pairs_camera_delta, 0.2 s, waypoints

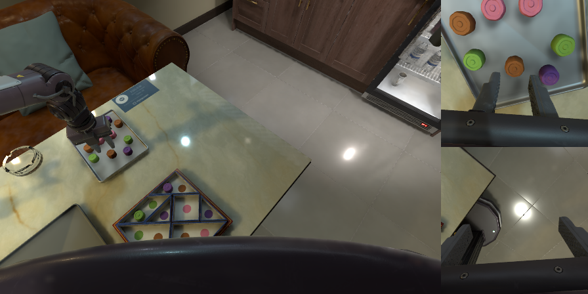R 427 -186 357, 0 51 86, 100 -2 1, 110. L -396 -1 729, 1 52 85, 92 -33 20, 36. Base. Camera 695, 0 -52 -86

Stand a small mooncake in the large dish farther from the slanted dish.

R: position x=+0 y=+0 z=+0 | L: position x=-3 y=-1 z=+2 rotation rx=+0.5 ry=-0.3 rz=+0.2 | base forward=+0 left=+0 turn_left=+0.0
